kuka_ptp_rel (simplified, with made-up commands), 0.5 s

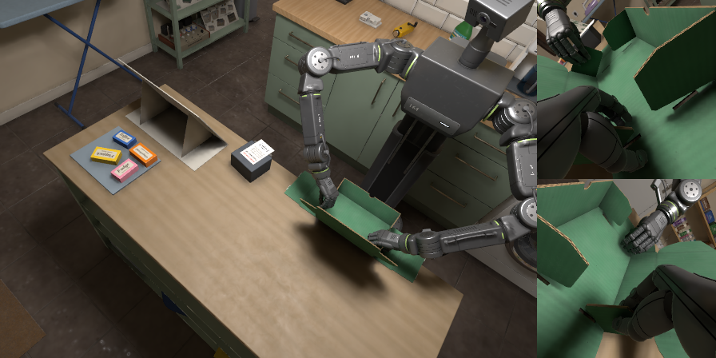R joints 93 39 -133 94 -35 13 93, 509 -120 903, 24 5 -97, 6 100 7, 1, tips 12 29 104, 17 40 105, 4 44 104, -11 45 103, -24 42 92. L joints 67 42 -100 84 115 -38 -68, 484 116 856, 1 -5 -100, -4 100 -5, 39, tips 13 -14 104, 18 -65 105, 4 -66 105, -11 -65 102, -23 -67 92. Torso joints 809. Base. Camera 1210 35 1918, -51 -30 -81, -63 77 12

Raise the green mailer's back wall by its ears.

R: PTP_REL {A1 -3.39, A2 0.24, A3 0.50, A4 -0.12, A5 -0.19, A6 -0.89, A7 -1.20}
R: GRIP(0.0)
R: SET_thumb({thumb_x 0.7, thumb_y 2.8, thumb_z -0.4})
R: SET_index({index_x 0.7, index_y -2.9, index_z 0.0})
R: SET_middle({middle_x -0.1, middle_y -1.4, middle_z 0.7})
R: SET_ring({ring_x 0.5, ring_y -0.9, ring_z -1.0})
R: SET_little({little_x 1.5, little_y -0.8, little_z -0.6})
L: PTP_REL {A1 0.50, A2 1.24, A3 -1.94, A4 3.46, A5 -5.79, A6 5.95, A7 3.73}
L: GRIP(42.9)
